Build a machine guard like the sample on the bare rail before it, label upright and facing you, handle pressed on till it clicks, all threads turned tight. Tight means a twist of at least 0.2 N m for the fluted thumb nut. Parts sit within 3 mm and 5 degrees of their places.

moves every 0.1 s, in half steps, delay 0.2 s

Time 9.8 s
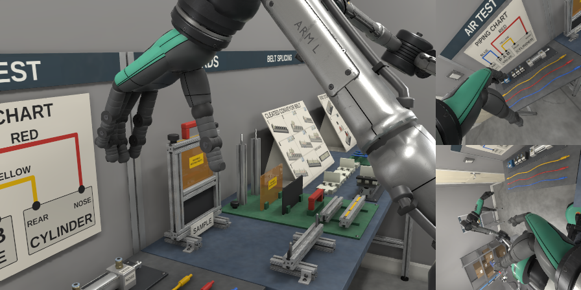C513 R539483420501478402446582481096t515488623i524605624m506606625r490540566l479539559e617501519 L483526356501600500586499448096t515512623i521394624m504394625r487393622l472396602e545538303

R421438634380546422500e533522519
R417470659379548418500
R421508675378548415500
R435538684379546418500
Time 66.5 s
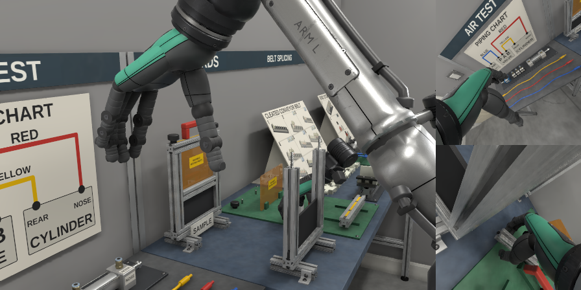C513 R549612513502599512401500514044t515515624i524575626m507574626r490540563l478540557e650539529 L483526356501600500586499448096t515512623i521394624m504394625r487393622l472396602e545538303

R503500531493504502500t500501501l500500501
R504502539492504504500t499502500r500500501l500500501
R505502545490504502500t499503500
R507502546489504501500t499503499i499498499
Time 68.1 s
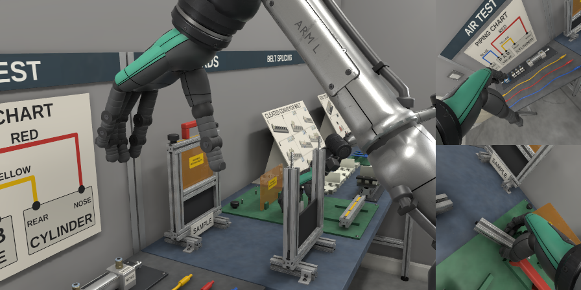C513 R551612526499600500402500518035t515522625i524572626m507571625r490540566l479539560e655537529 L483526356501600500586499448096t515512623i521394624m504394625r487393622l472396602e545538303

Rt500506500i500494500m500495500
Rt500500499i500493500m500495500
Ri500494500m500495500
Ri500499500m500494500
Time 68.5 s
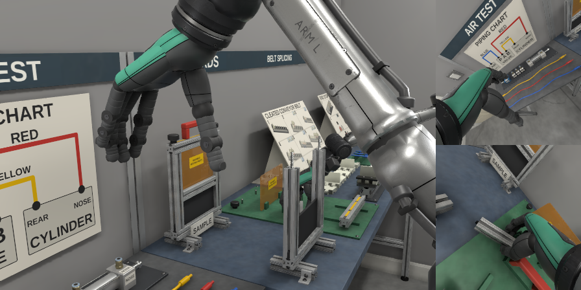C513 R551612526499600500402500518024t515526625i524565626m507565625r490540566l479539560e655537529 L483526356501600500586499448096t515512623i521394624m504394625r487393622l472396602e545538303

Rt500501500i500501499m500494500
Rt500503500i500496499m500499499
Rt501510498i499493498m499498498r500500499l500500499
Rt501515497i499491498m499496497r500500497l501500497
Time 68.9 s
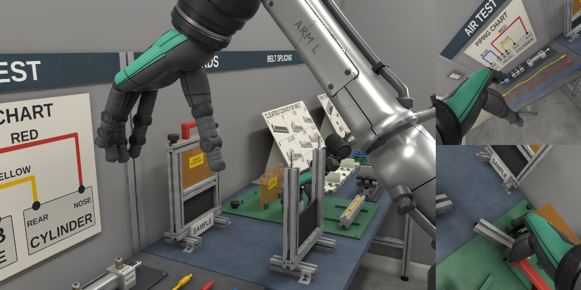C513 R550612526499600500402499518024t515522625i524562625m507560626r490540566l479539560e655537529 L483526356501600500586499448096t515512623i521394624m504394625r487393622l472396602e545538303

Rt501516496m499494497
R500498500i498492498r500500497l501501497
R500484500m500494498r500500497l501500497e502488501
R500464500r500500497l500500498
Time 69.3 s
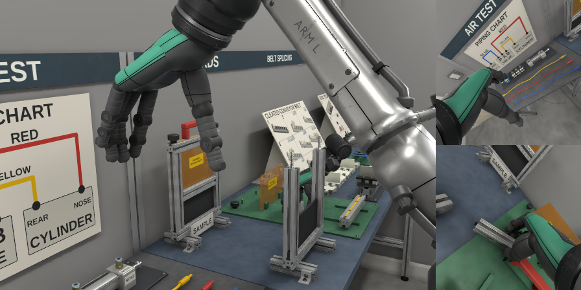C513 R551612526499600500402499518021t515524624i524560626m506560625r490540563l479539557e655537529 L483526356501600500586499448096t515512623i521394624m504394625r487393622l472396602e545538303

R500438500500502500500i499491497r500500497l500500498
R501418498501504498500
R501398498501508498500r500501497l500501498
R502388501501508498500
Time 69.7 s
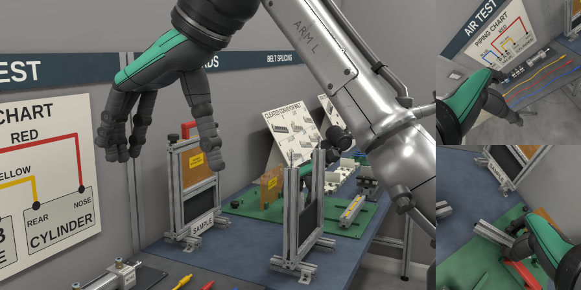C513 R551604526499600500402499519020t514525624i524560626m506561625r490540560l479540554e656534529 L483526357501600500586499448096t515512623i521394624m504394625r487393622l472396602e545538303

R500382500501510498500
R500380500503510500500r499501498l500501499
R500378500503510500500
R500378497501508498500e490470502
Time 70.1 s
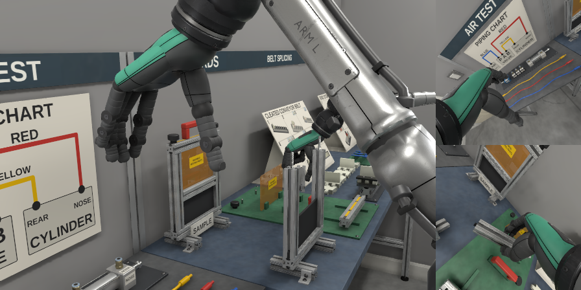C513 R551582526500600501403500525020t514525624i524560626m506561625r490541557l479540552e659530529 L483526356501600500586499448096t515512623i521394624m504394625r487393622l472396602e545538303

R499380489501510498500r500502499l500501499e480466502
R497386475501512498500
R493402445501512498500
R488424419501512498500
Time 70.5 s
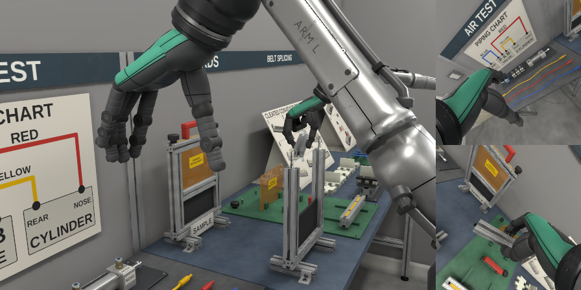C513 R551558525500600502405500532020t514525624i524560626m506561625r490543556l478542551e657525529 L483526356501600500586499448096t515512623i521394624m504394625r487393622l472396602e545538303

R486450396501510498500
R485468388501510498500e437472498
R484480382501510498500e430466495
R484484382501510498500e419466489
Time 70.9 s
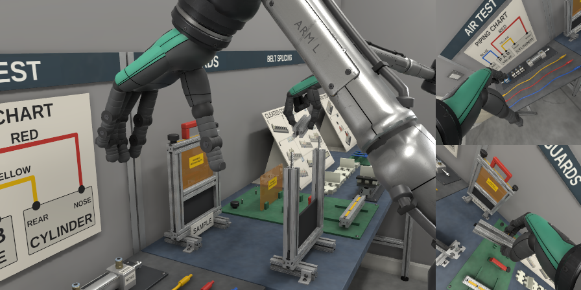C513 R549544509501600503408500539020t514525624i524560626m506561625r490543556l478542551e648519529 L483526356501600500586499448096t515512623i521394624m504394625r487393622l472396602e545538303

R483484381500510500500e413462481
R486486383500510500500e410464474
R487486392500508500500t503515497e414462467
R487494408501506498500
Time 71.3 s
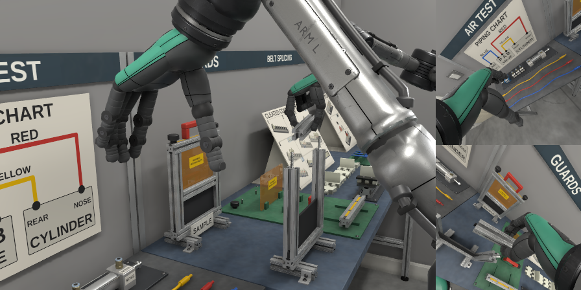C513 R545541485502600504411500546020t514525624i524560626m506561625r490543556l478542551e633512527 L483526356501600500586499448096t515512623i521394624m504394625r487393622l472396602e545538303

R492514440501506498500
R497538472498504499500
R501546493
R502540501
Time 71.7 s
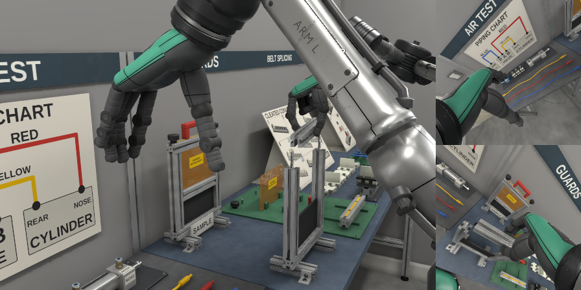C513 R543542469503600505413500550020t515525624i524560626m506560625r490543556l478542551e617506521 L483526356501600500586499448096t515512623i521394624m504394625r487393622l472396602e545538303

R502524501
R500508500
hold
hold
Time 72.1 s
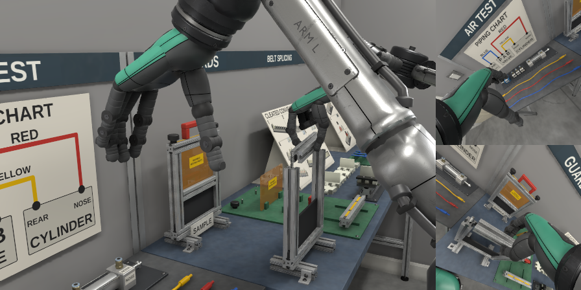C513 R543549469503600504413501550020t515525624i524560626m506560625r490543556l478542551e616510521 L483526357501600500586499448096t515512623i521394624m504394625r487393622l472396602e545538303

hold
hold
R500506503497502503500
R501510506496502505500
R502510504
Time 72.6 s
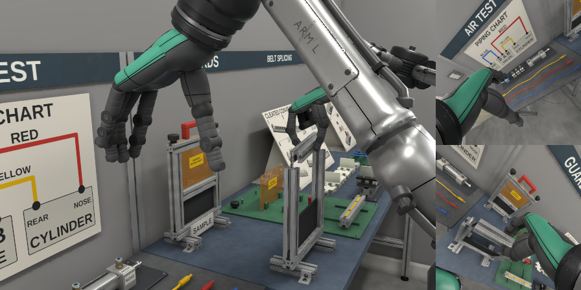C513 R543549469503600504413501550020t515525624i524560626m506560625r490543556l478542551e616510521 L483526356501600500586499448096t515512623i521394624m504394625r487393622l472396602e545538303

hold
hold
hold
R498500499499502502500
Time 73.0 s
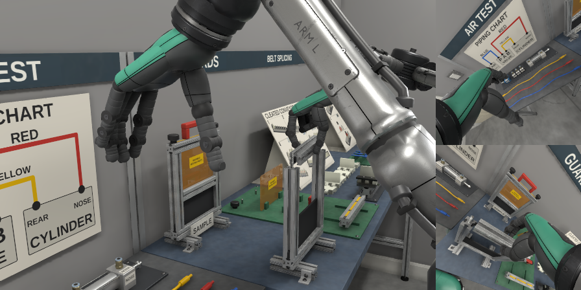C513 R543551469501600502414500551020t515525624i524560626m506560625r490543556l478542551e618511522 L483526356501600500586499448096t515512623i521394624m504394625r487393622l472396602e545538303

R497500500497502500500t501515496i498490496m500495498
R497506500
R500510500
R498510496
R498504493
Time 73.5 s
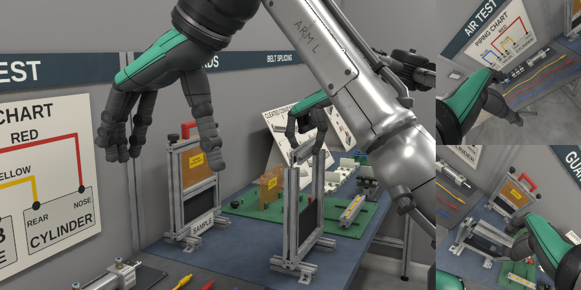C513 R543551469501600501414500551020t514524624i524559625m507560625r490543556l478542551e618512522 L483526356501600500586499448096t515512623i521394624m504394625r487393622l472396602e545538303

R498506496495500503500
R502512501491500505500
R503514505
R505512504
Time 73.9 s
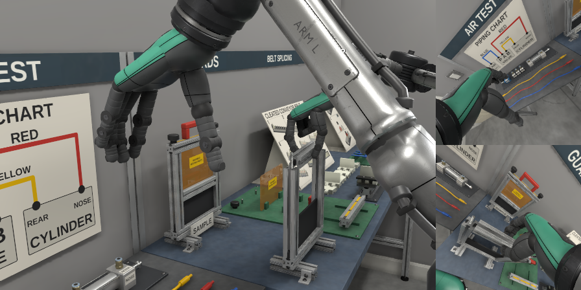C513 R542553468500600499414500551020t514524624i524559625m507560625r490543556l478542551e617513522 L483526356501600500586499448096t515512623i521394624m504394625r487393622l472396602e545538303

R503516502
R502520501500500500500e505500504
R500520500e505504504
Re500502503
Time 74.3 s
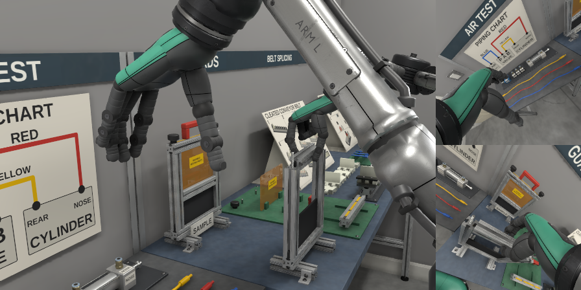C513 R543555469498600497414500551020t514524624i524559625m507560625r490543556l478542551e619515524 L483526356501600500586499448096t515512623i521394624m504394625r487393622l472396602e545538303

R502512501
hold
Rt503516497i498492498m500496499
R503504500
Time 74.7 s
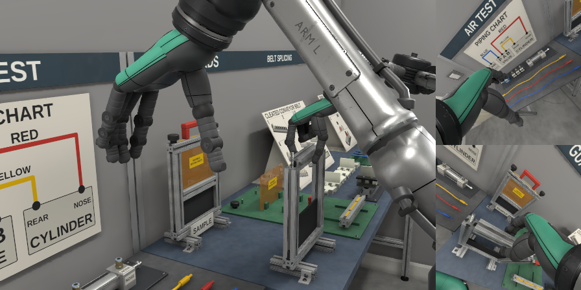C513 R543556469497600497414499552020t514524624i524559625m507560625r490543556l478542551e620515524 L483526356501600500586499448096t515512623i521394624m504394625r487393622l472396602e545538303

R503494500
R502486501501502498500
R499480502506504499500
R500478500506506499500
